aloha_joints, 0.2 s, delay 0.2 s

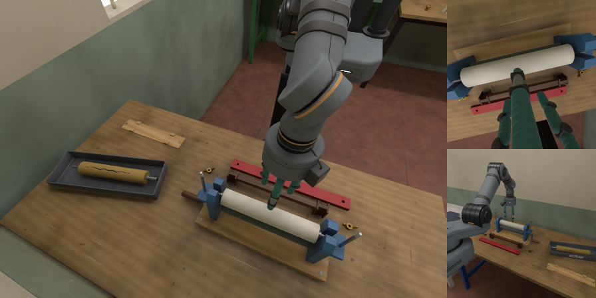R joints 31 -43 46 77 -18 66 -36, 633 18 207, 1 0 -100, 51 -86 0, 62. Torso joints 826. Base. Camera 892 7 690, -54 -27 -80, -41 91 -2
[0.536, -0.754, 0.796, 1.345, -0.314, 1.159, -0.634, 0.48, 0.826, 0.000, 0.000, 0.000]

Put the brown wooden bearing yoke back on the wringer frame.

[0.701, -1.006, 0.736, 1.722, -0.204, 0.780, -0.431, 0.48, 0.826, 0.000, 0.000, 0.000]
